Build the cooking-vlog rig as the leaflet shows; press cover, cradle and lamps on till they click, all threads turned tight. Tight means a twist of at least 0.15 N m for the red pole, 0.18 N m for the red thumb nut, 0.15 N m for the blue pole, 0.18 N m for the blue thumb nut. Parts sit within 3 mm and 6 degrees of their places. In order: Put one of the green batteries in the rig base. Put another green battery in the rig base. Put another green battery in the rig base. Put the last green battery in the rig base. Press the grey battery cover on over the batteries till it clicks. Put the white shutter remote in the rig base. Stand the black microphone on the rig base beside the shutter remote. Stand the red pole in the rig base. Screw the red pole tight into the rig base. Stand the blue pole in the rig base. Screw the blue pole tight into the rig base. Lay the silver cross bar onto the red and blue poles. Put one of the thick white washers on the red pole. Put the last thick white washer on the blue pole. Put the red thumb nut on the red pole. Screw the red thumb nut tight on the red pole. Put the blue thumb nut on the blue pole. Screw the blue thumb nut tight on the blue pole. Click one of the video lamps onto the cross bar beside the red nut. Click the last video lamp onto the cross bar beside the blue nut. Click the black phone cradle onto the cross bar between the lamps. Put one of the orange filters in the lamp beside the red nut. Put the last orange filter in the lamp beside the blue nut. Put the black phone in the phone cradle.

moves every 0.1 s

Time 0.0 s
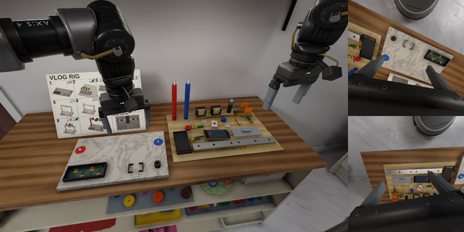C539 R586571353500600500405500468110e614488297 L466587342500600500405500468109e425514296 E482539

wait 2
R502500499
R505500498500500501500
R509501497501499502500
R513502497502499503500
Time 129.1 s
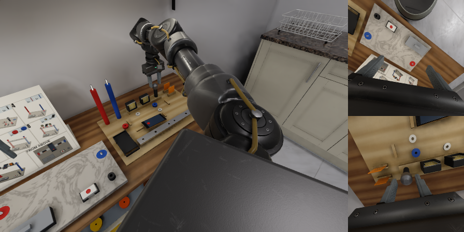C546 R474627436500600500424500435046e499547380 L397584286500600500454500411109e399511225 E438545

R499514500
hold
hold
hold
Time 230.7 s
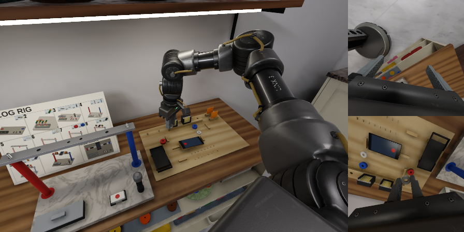C539 R496621385495600506443502418023e556533365 L374599223500600500409500541109e364521164 E462538

R477456463502498501500e487463490
R474456466502498499500e478458486
R471455468502498498500e472458484
R469455471502498498500e468460482
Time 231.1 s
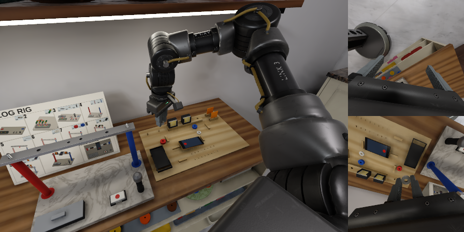C539 R487603370495599510445505417023e549517360 L374599223500600500409500541109e364521164 E462538

R467455472502498498500e467458477
R468456474501498498500e466459474
R469456474502498497500e466462472
R467455474502498498500e467461467
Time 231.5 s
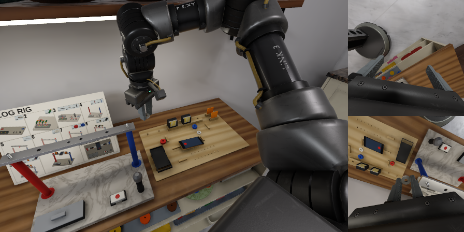C539 R474585360497599512447509415023e536502350 L374599223500600500409500541109e364521164 E462538

R469457475502498498500e468464465
R472461478502498498500e473471468
R478470481e478481476
R487483490
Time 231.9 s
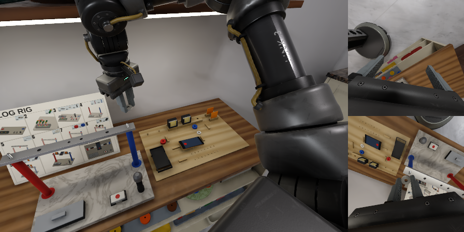C539 R464571351500599515450513414023e526491339 L374600223500600500409500541109e364521164 E462538

R495493497500499500500
hold
hold
hold
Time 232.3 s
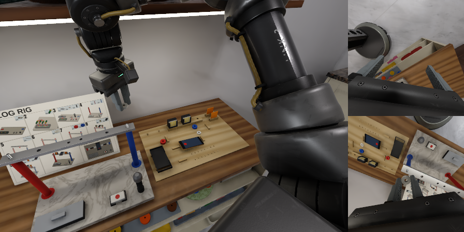C539 R462569350499599515450513414023e524490337 L374600223500600500409500541109e364521164 E462538

B500500504
B500500516
B500500534
R499500499 L500500498 B500500551
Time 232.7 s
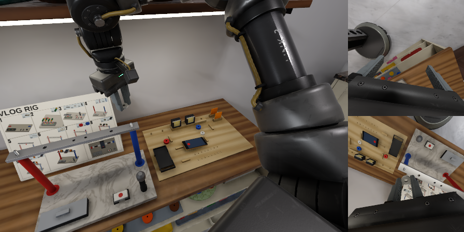C539 R462569350499599515450512414023e524490337 L374600223500600500409500541109e363521163 E462538

B500500564
R498499497 B500500570
B500500571
B500500565
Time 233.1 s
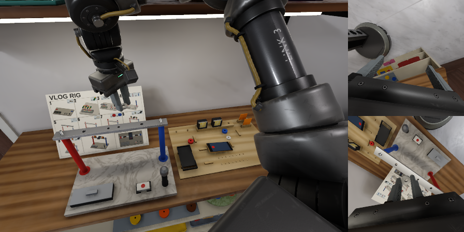C539 R462569350500599515451513414023e524490337 L374600223500600500409500541109e364521164 E462538

R501500501 L501499500 B500500555
B500500542
R501500501 L500500501 B500500522
R502500501
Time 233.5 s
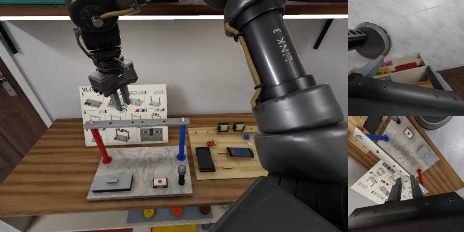C539 R462569350500599515451513414023e524490337 L374600223500600500409500541109e364521164 E462538

R503500502 L501499503
hold
hold
hold
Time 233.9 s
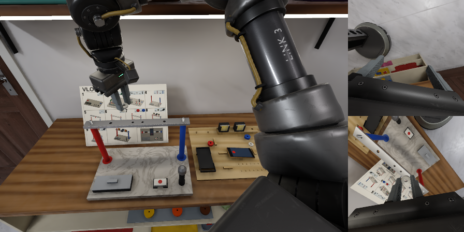C539 R462569350499599515450512414023e524490337 L374599223500600500409500541109e364521164 E462538

hold
hold
hold
R491506503499500500500
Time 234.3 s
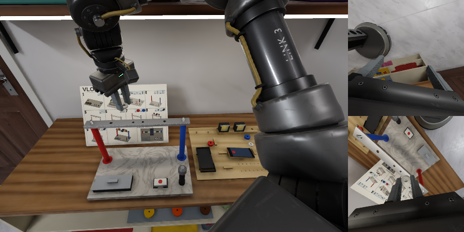C539 R462569350499599515451513414023e525490337 L374600223500600500409500541109e364521164 E462538

R479512505498499500500
R465519509496498500500
R456523512495498500500
R452526513495498500500
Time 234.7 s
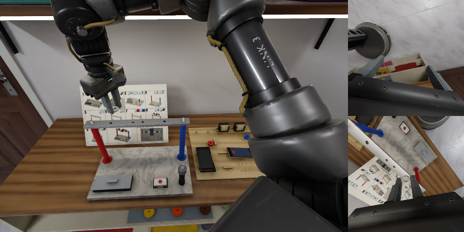C539 R451575353500599510452509413023e513496337 L374600223500600500409500541109e364521164 E462538

R452527513495498500500
R453526513495498501500
R454526512495499501500
R460522511496499500500
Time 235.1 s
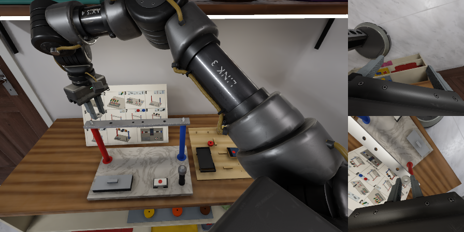C539 R433585357500600502454502411023e493508333 L374600223500600500409500541109e364521164 E462538

R468517508497499500500
R481509505
hold
hold
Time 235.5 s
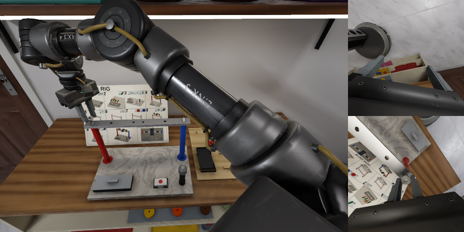C539 R425590359500600500455500411023e482517327 L374600223500600500409500541109e364521164 E462538

hold
hold
R499501500
R500503499
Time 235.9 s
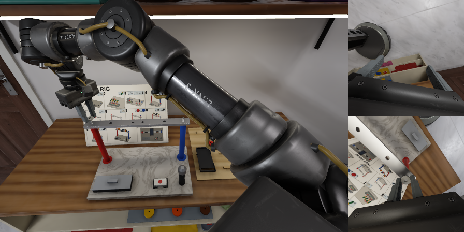C539 R425590359500600500455500411023e482517327 L374600223500600500409500541109e364521164 E462538

R501505499
R502506500
R501506501
R500506500
